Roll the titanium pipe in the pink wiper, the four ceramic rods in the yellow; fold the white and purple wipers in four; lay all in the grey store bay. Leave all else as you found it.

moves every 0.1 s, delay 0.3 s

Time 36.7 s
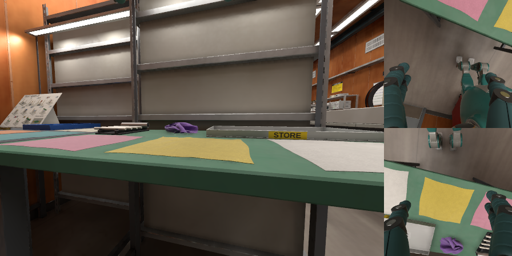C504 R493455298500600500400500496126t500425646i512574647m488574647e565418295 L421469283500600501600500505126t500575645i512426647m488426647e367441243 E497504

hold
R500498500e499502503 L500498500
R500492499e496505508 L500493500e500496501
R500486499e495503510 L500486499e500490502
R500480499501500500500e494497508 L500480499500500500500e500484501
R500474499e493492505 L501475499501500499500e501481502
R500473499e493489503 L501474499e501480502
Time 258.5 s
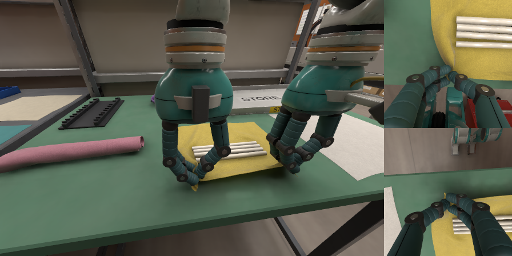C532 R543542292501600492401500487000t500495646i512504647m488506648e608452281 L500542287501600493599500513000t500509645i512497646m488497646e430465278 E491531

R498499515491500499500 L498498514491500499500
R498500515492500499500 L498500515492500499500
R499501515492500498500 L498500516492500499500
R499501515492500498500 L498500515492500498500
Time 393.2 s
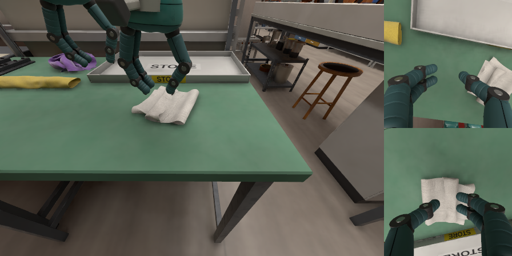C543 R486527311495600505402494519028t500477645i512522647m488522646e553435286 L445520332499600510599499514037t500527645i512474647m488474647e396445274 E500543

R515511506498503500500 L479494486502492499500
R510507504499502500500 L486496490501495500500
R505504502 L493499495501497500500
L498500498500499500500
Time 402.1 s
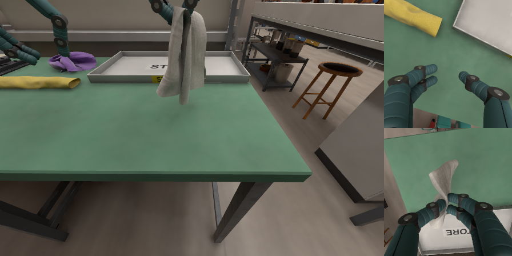C543 R495501316500600500400500507000t500488645i512506645m488504646e559425283 L429516323500599517594495534037t500527645i512474647m488474647e382442260 E500543

hold
hold
hold
hold
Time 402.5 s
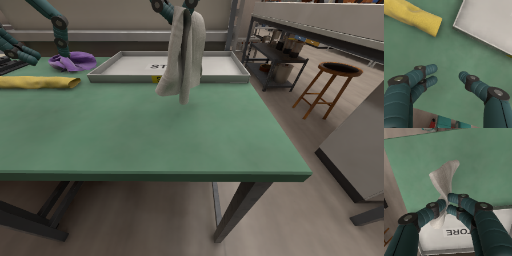C543 R495501317501600500400501507000t500488645i512506645m488504646e559425283 L429516323500599517594495534037t500527645i512474647m488474647e382442260 E500543

hold
hold
hold
hold
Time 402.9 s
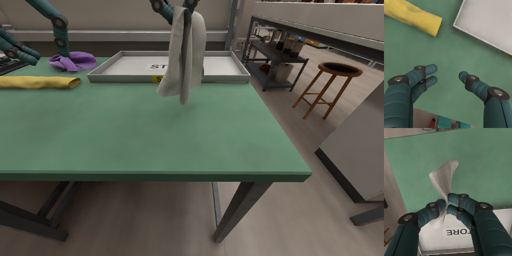C543 R495501317500600500400500507000t500488645i512506645m488504646e559425283 L429516323500599517594495534037t500527645i512474647m488474647e382442260 E500543

hold
hold
hold
hold
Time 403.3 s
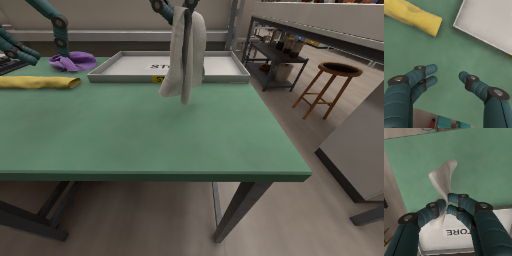C543 R495501317500600500400500507000t500488645i512506645m488504646e559425283 L429516323500599517594495534037t500527645i512474647m488474647e382442260 E500543

hold
hold
R500501500
R500505500500497502500
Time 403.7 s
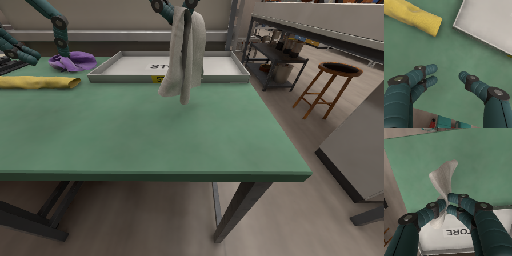C543 R495501317501600500400501507000t500488645i512506645m488504646e559425283 L429516323500599517594495534037t500527645i512474647m488474647e382442260 E500543

R501510499500494503500
R503516500500491505500
R504520500500489507500
R508521500501491509500
R511519500501494510500
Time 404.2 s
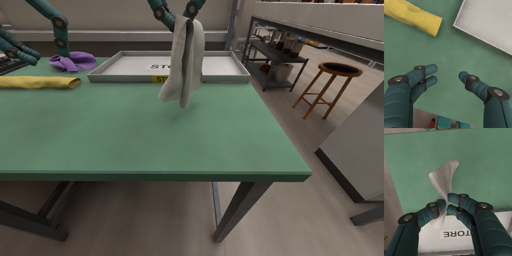C543 R495504316497600500400497500000t500488645i512506645m488504646e561427283 L429516323500599517594495534037t500527645i512474647m488474647e382442260 E500543

R514517500500497509500e528510500
R516516500500498509500e528509498
R517516500500500508500
R518514500500501507500
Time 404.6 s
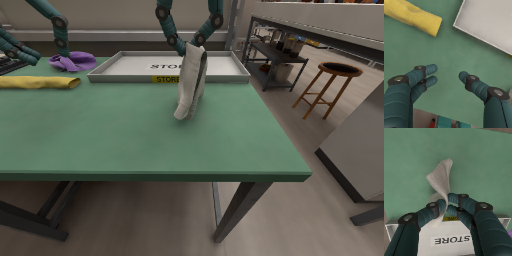C543 R499512316484599500402484489000t500488645i512506645m488504646e571433285 L429516323500599517594495534037t500527645i512474647m488474647e382442260 E500543

R518514500499501506500
R518514500499502506500
R519513500500502506500
R519513500500502506500
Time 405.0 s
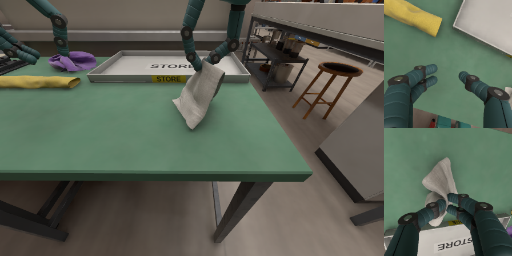C543 R506519316473596499404473488000t500488645i512506645m488504646e583437284 L429516323500599517594495534037t500527645i512474647m488474647e381442260 E500543

R519512500499502506500
R519512500499501506500
R519513500499501505500e518509492
R519513500499502503500
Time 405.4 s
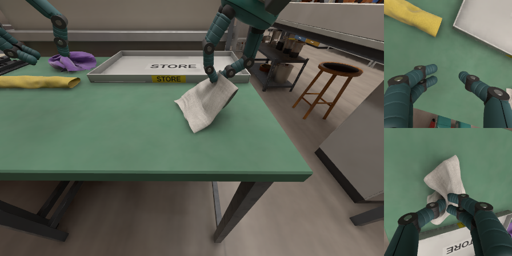C543 R514524317464593500407464492000t500488645i512506645m488504646e593443281 L429516323500599517594495534037t500527645i512474647m488474647e381442260 E500543

R518513500499502503500
R518513500499502503500
R519512500499502503500
R519511500499502502500
